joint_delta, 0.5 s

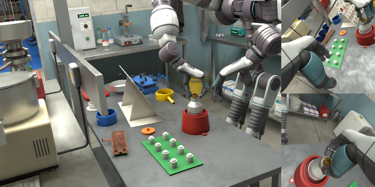R joints 127 -4 -142 95 5 40 64, 500 181 199, 0 3 -100, -73 69 2, 35, tips 22 30 154, 33 86 155, 9 86 155. L joints 93 89 -86 100 116 -57 -48, 568 539 305, 1 0 -100, -65 76 -1, 69, tips 21 -13 153, 34 -102 155, 9 -103 155. Torso joints 542. Base. Camera 1265 1349 716, -35 -88 -34, -91 40 -9

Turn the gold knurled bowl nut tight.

R338490717355026929358499t500500500 L500501500500501500499501i500500500m500500500 B500500500
